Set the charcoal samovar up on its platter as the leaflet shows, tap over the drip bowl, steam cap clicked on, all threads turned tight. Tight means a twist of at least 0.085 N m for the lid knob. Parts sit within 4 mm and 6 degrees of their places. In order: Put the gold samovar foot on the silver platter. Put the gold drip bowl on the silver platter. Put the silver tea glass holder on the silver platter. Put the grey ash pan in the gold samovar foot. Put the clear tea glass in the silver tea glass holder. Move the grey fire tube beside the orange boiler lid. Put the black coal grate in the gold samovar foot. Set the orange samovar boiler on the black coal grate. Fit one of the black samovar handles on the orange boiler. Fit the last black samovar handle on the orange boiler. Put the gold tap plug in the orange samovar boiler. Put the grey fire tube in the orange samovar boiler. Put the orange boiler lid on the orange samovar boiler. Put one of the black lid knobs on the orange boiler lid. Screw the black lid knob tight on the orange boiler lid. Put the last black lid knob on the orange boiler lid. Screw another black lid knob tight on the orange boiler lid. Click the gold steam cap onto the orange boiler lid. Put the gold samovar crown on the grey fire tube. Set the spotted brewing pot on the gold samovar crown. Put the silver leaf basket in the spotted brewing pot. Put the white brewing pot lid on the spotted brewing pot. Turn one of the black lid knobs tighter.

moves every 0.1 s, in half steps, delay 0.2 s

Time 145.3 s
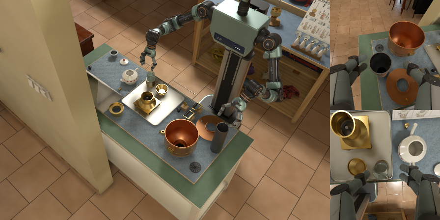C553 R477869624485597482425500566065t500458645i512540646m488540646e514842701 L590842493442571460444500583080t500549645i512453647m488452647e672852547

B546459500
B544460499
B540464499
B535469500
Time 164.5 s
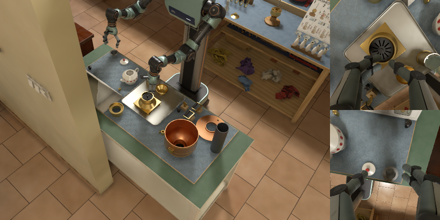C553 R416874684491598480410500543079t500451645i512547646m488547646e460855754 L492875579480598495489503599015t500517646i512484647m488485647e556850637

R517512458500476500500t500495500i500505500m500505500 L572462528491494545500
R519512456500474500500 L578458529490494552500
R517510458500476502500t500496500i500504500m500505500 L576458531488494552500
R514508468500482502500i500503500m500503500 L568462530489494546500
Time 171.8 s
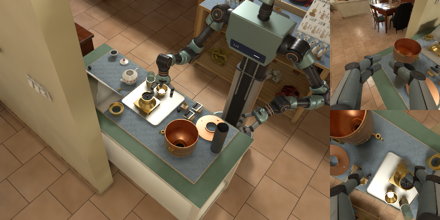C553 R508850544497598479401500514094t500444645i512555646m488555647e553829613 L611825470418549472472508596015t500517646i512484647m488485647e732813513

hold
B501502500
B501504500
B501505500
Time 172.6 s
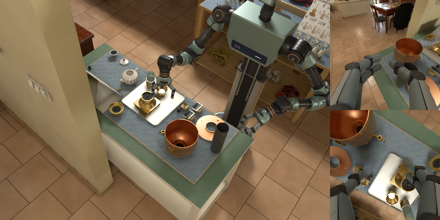C553 R510850542497598479401500514094t500444645i512555646m488555647e555829610 L613825468418549471472509596015t500517646i512484647m488485647e734813511

B502508500
B502508500
B502509500
B503509500
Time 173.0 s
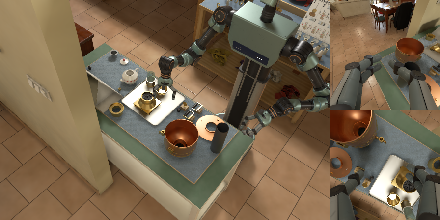C553 R511850540497598478401500514094t500444645i512555646m488555647e556829608 L614825466418549471472509596015t500517646i512484647m488485647e735813509

B503510500
B503510500
B502510500
B502510500
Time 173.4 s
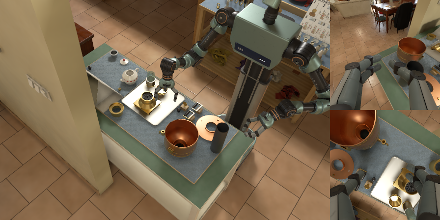C553 R514850536497598478401500514094t500444645i512555646m488555647e559829604 L617825462418549471472509596015t500517646i512484647m488485647e738813504

B503511500
B503511500
B503510500
B503510500
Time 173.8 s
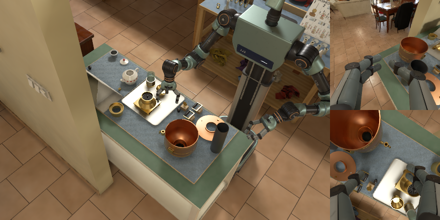C553 R516850532497598478401500514094t500444645i512555646m488555647e562829600 L620825458418549471472509596015t500517646i512484647m488485647e741813501

B502510500
B502509500
B502508500
B502509500
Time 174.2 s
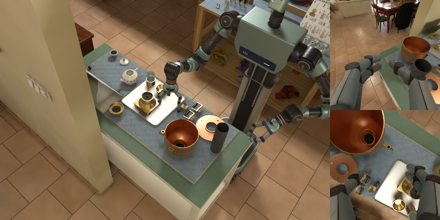C553 R519850528497598479401500514094t500444645i512555646m488555647e565829596 L622825454418549472472509596015t500517646i512484647m488485647e743813497

B502508500
B502507500
B502507500
B502506500
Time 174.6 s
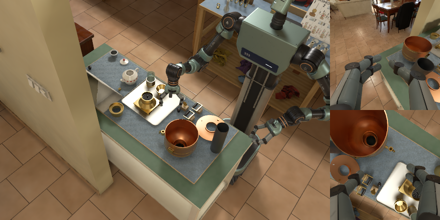C553 R521850525497598479401500514094t500444645i512555646m488555647e567829593 L624825451418549471472509596015t500517646i512484647m488485647e746813494

B502505500
B501504500
B501504500
hold
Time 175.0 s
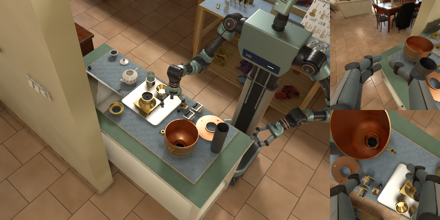C553 R523850523497598479401500514094t500444645i512555646m488555647e568829591 L626825449418549471472509596015t500517646i512484647m488485647e747813492

B500502500
hold
hold
hold
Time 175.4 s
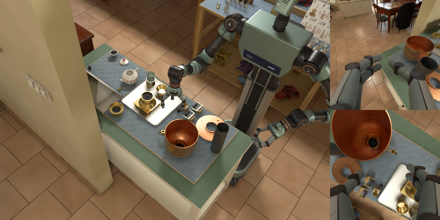C553 R523850522497598479401500514094t500444645i512555646m488555647e569829590 L626825448418549471472509596015t500517646i512484647m488485647e748813491

hold
hold
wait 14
R510500481500490500500 L507486489497498490500
R519504456500478500500 L513474474494496481500
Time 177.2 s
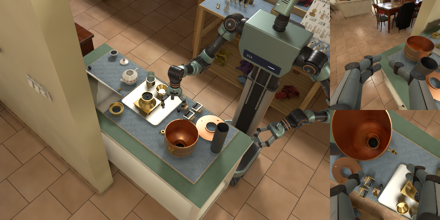C553 R523850522497598479401500514094t500444645i512555646m488555647e569829590 L626825448418549471472509596015t500517646i512484647m488485647e747813491

R525506437500470500500 L518468462491496477500
R528506430500466500500 L521468459491496475500
R530506428500464502500 L518470466491494477500
R528506430500464502500 L514478478494496485500
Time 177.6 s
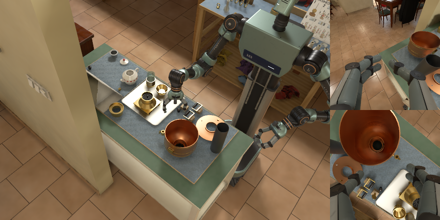C553 R527851512502598479400501496094t500444645i512555646m488555647e574828577 L629820442426559467472517594015t500517646i512484647m488485647e745809482

R528504430500464500500 L507486491495498491500
R527504435500466500500
R522504447500474500500
R516502462498480500500
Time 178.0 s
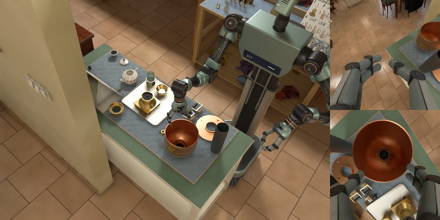C553 R534853496507598480405501469094t500444645i512555646m488555647e578823563 L632816437434565463472524593015t500517646i512484647m488485647e740810479

R508500481
hold
R500498504500500502500
hold
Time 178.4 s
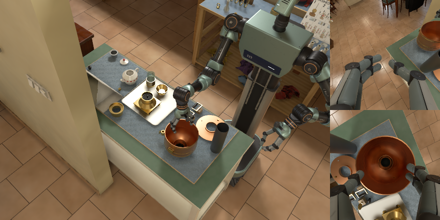C553 R537853488509598481409500458094t500444645i512555646m488555647e579821558 L632817437434565463471524593015t500517646i512484647m488485647e740810479

hold
hold
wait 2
R498500504
L500496504
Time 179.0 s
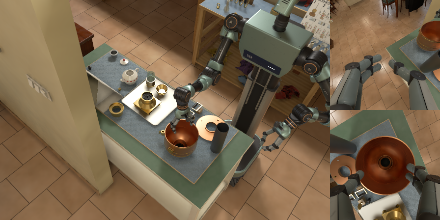C553 R537853488508598481409500458094t500444645i512555646m488555647e579821558 L632817437434565463471524593015t500517646i512484647m488485647e740811479

hold
hold
hold
R500502502 L500502502
R500514502e496514498 L500514502e496520500
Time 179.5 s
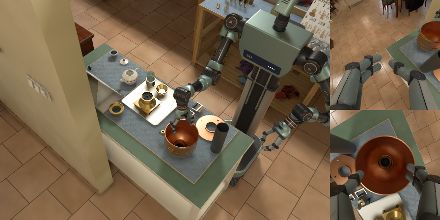C553 R537854488508598481409500458094t500444645i512555646m488555647e579821558 L632816437434565463471524593015t500517646i512484647m488485647e740811479

R500526504e496528498 L502528504e500532498
R500528504e496532498 L502530504e498534498
R500518502e496520498 L500518502e496526498
hold
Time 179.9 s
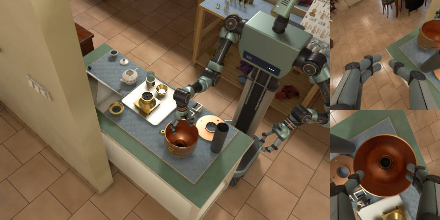C553 R537858489509598482409500458094t500444645i512555646m488555647e579826558 L632821437434565463471524593015t500517646i512484647m488485647e740816479

R500498502
hold
hold
hold
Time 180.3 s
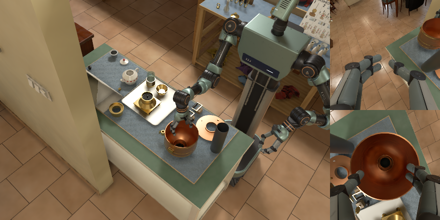C553 R536860488508598481409500458094t500444645i512555646m488555647e579827558 L631822437434565463471524593015t500517646i512484647m488485647e740817479

R500526502504500502500
R500552502511500505500
R502564502515500506500
R502564502515500506500
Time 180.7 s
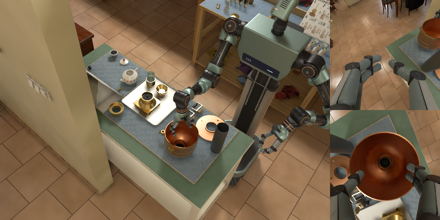C553 R536864488508598484409500458094t500444645i512555646m488555647e580827558 L631823437434565463471524593015t500517646i512484647m488485647e740817479

R502564502515500506500
R502566502513500507500
R500564500509500507500
R500564502507500505500
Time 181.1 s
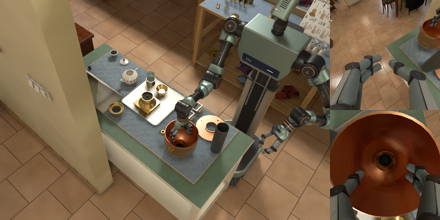C553 R537879488503600496409501458094t500444645i512555646m488555647e582826555 L631823437434565463471524593015t500517646i512484647m488485647e740817479

R500564502
R500564504
R500556504
R500548504
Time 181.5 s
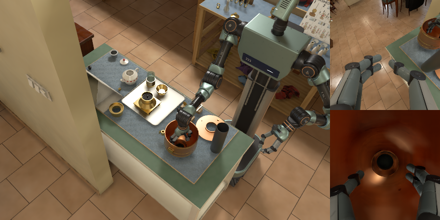C553 R537893488500600500409500458094t500444645i512555646m488555647e581824553 L631823437434565463471524593015t500517646i512484647m488485647e740817479

R500538502
R500526502
R500512502
hold
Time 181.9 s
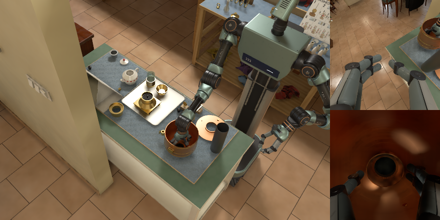C553 R537904488500600500409500458094t500444645i512555646m488555647e579821552 L631823437434565463471524593015t500517646i512484647m488485647e740817479

hold
Rt500506500i500495500m500496500
Rt500514500i500487500m500488500
Rm500488500
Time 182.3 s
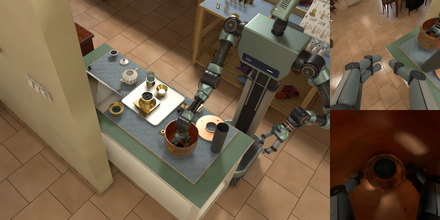C553 R537905488500600500409500458094t500444645i512555646m488555647e579821552 L632823437434565463471524593015t500517646i512484647m488485647e740817479

Rt500497500i500488500m500488500
Rt500506500i500494500m500494500
Rt500518500i500487500m500488500
Rt500529498i500482499m500483499
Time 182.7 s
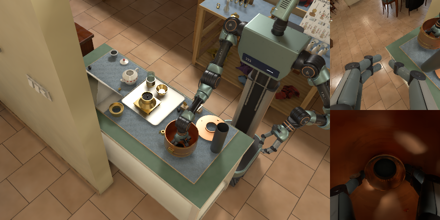C553 R536905488500600500409500458083t500447645i512546647m488547647e578821552 L631823437434565463471524593015t500517646i512484647m488485647e740817479

Rm500482499
Rt500529496i500478498m500478498
Ri500477497
hold
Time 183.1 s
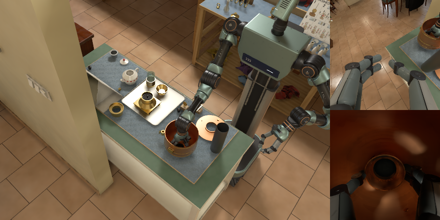C553 R537905488500600500409500458080t500450646i512547647m488548647e579821552 L632823437434565463471524593015t500517646i512484647m488485647e740817479

hold
R498478502
R498460504
R493448509498504500500
R486446522500512500500
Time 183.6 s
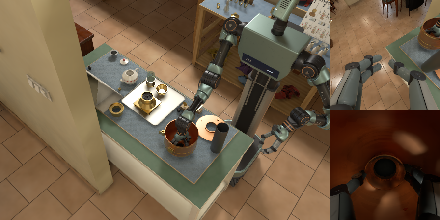C553 R537904489501600500409501458080t500450646i512547647m488548647e579822552 L631823436434565463471524593015t500517646i512484647m488485647e740817479

R473456547502524502500
R461450567502532502500
R449452584504540502500
R446456587504544502500
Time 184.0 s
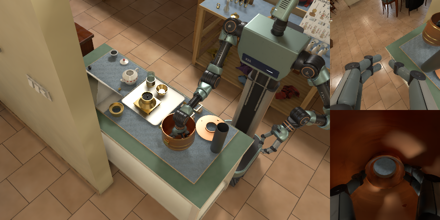C553 R531895498501600501404501473079t500451646i512547647m488548647e580829561 L631823437434565463472524593015t500517646i512484647m488485647e740817479

R444460593504548502500
R446458589504546502500
R446458589504546502500
R446460589504546500500
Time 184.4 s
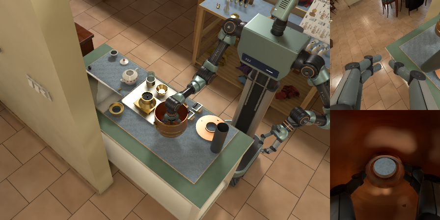C553 R519888517501600503400501508079t500451646i512547647m488548647e573833574 L631823437434565463472524593015t500517646i512484647m488485647e740817479

R446460593506546499500
R446460593506544499500
R448460591504544500500
R446460593504546500500
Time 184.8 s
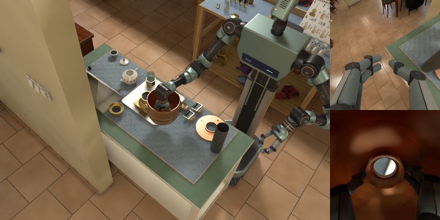C553 R508882534503600504407501537079t500451646i512547647m488548647e565832585 L631823437434565463472524593015t500517646i512484647m488485647e740817479

R448460591504546498500
R448458591504546498500
R448458591506546497500
R450462586506544499500
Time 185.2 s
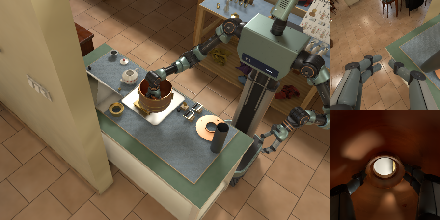C553 R496876554506600504426502567079t500451646i512547647m488547647e555827600 L631823437434565463472524593015t500517646i512484647m488485647e740817479

R456472576504540500500
R469484560504536500500
R484502534504528500500
R496514515502520500500
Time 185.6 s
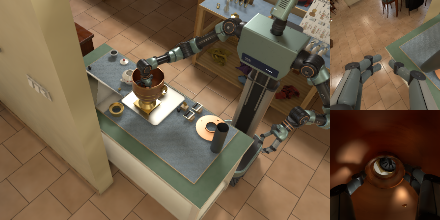C553 R485872571509599504452501588079t500451646i512547647m488548647e548819611 L631822437434565463472524593015t500517646i512484647m488485647e740817479

R504508502502510500500
R506494499
R504486500500500500500
hold
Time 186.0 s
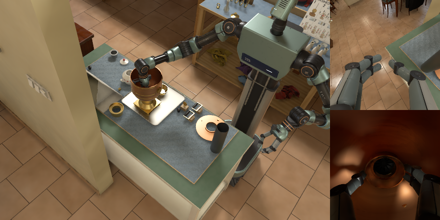C553 R483876574510599504463500593079t500451646i512547647m488548647e547817611 L631823437434565463472524593015t500517646i512484647m488485647e740817479

hold
hold
hold
R508484499
R510482497
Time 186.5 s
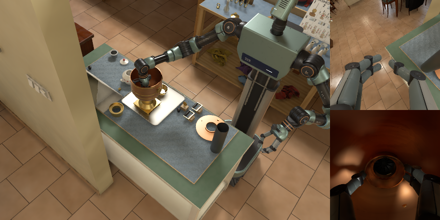C553 R483876575511599504464500593079t500451646i512547647m488548647e547817611 L631822437434565463472525593015t500517646i512484647m488485647e740817479

hold
R506486499
hold
hold
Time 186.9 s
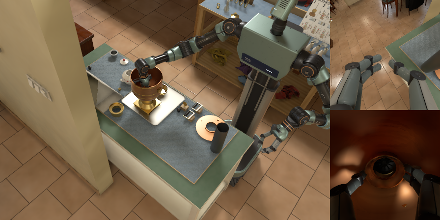C553 R483876574511599504463500593079t500451646i512547647m488548647e547817612 L631823437434565463472524593015t500517646i512484647m488485647e740817479

hold
R506488499
R506494501502502502500
R506498501
R504498500
R504498500
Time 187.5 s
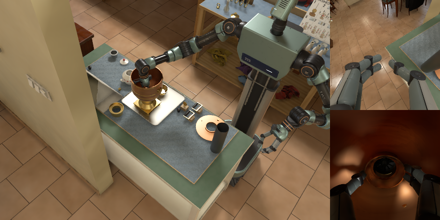C553 R483877574510599504464499593079t500451646i512547647m488548647e547818612 L631823437434565463472524593015t500517646i512484647m488485647e740817479

R504496502
R504496502
R504498500
R504498500
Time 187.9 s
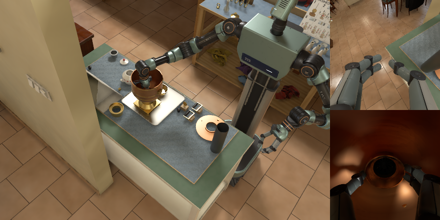C553 R483879574510599505464499593079t500451646i512547647m488548647e548819611 L631823437434565463472524593015t500517646i512484647m488485647e740817479

R506496499
R506496499
R506496499
R504492502
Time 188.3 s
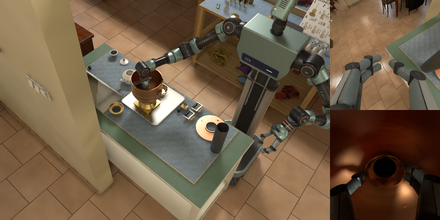C553 R483882574510599505464499593079t500451646i512547647m488548647e548819610 L631823437434565463472524593015t500517646i512484647m488485647e740817479

hold
hold
R502488500500500500500
hold
hold
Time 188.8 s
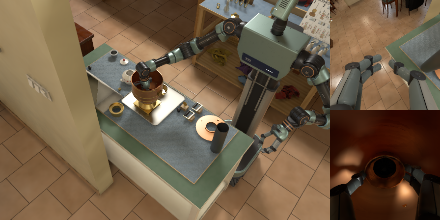C553 R483882574509599505464499593079t500451646i512547647m488548647e548819610 L631823437434565463472524593015t500517646i512484647m488485647e740817479

hold
R504498502t500517499i500486499m500486499
Rt500503500i500498500m500498500
Rt500499500i500501500m500501500
Rt500498500i500502500m500503500
Rt500497500i500503500m500503500
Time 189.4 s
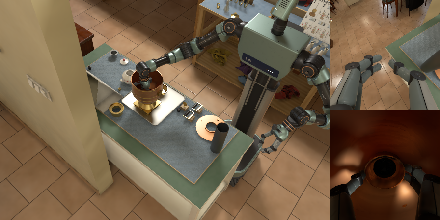C553 R483882574509599505464499593082t500449646i512548647m488549647e548819610 L631822437434565463471524593015t500517646i512484647m488485647e740817479

Rt500494500i500506500m500506500
Rt500495500i500506500m500504500
Rt500497500m500503500
hold
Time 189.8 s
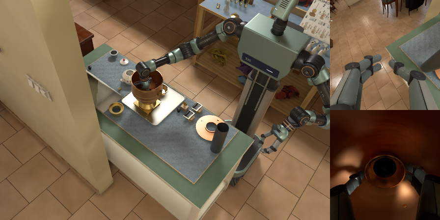C553 R484882574509599505464499593093t500444646i512553647m488554647e548819610 L631823437434565463471524593015t500517646i512484647m488485647e740817479

hold
R502494502498500504500t500500499
R504488502495500513500
R504472502494500517500
R504444504495500513500
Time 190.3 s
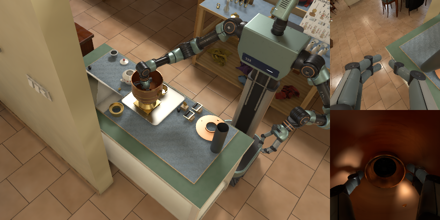C553 R483881574507600504464499593095t500443645i512555647m488555647e549820614 L631823437434565463471524593015t500517646i512484647m488485647e740817479

R504422502497500508500t500500501
R504414502497500508500
R502414502495500511500
R502410502493500513500
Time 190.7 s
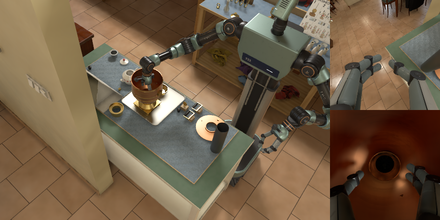C553 R484871574498600501464499593095t500443645i512555647m488555647e549817621 L631822437434565463472524593015t500517646i512484647m488485647e740817479

R504412502494500515500
R504412504494498517500
R508422501494494515500
R519446494499484508500
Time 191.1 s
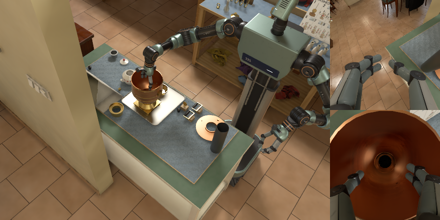C553 R484849574486599496464498593095t500443646i512555647m488555647e545804635 L631823437434565463471524593015t500517646i512484647m488485647e740817479

R531470486504470504500t500502500i500499500
R542486481508456501500t500506500i500496500m500497500
R552494476510446499500t500501500i500499500m500501500
R555500469508442499500t500504500i500497500m500497500
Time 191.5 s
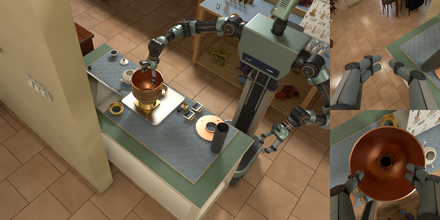C553 R488839572481598494449495586093t500444646i512555647m488555647e544798640 L631823437434565463471524593015t500517646i512484647m488485647e740818479

R556504463504440504500t500498500i500499500m500500499
R555508457503440506500t500502500i500497500m500497500
R551508452501440508500t500499500i500499500m500500499
R553506450499438508500i500501500m500499500
